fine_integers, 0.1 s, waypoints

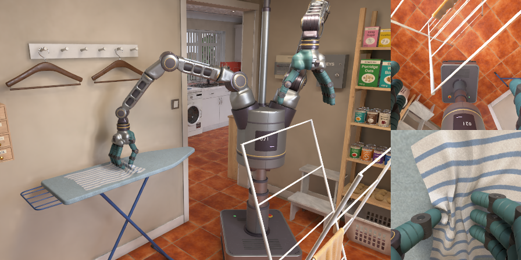R 185 -952 912, 1 -1 -100, 71 -70 1, 54, tips 0 -43 232, 37 40 234, 0 40 234, -37 40 234. L 651 55 1414, 0 0 -100, 0 -100 0, 202, tips 0 120 232, 37 -117 234, 0 -117 234, -37 -117 234. Camera 2117 -471 1646, -97 0 -25, 0 100 -1
18475,-95191,91197,28886,12015,84,5427,0,-4263,23176,3685,3988,23439,0,3994,23441,-3685,4002,23432,65082,5509,141438,-31401,6,29,20170,0,11957,23179,3685,-11691,23447,0,-11691,23447,-3685,-11691,23447

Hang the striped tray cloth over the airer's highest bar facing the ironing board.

18475,-95225,90913,28765,12150,128,5385,0,-4282,23169,3685,4002,23432,0,4008,23434,-3685,4015,23425,65076,5529,141442,-31408,6,14,20170,0,11957,23179,3685,-11691,23447,0,-11691,23447,-3685,-11691,23447
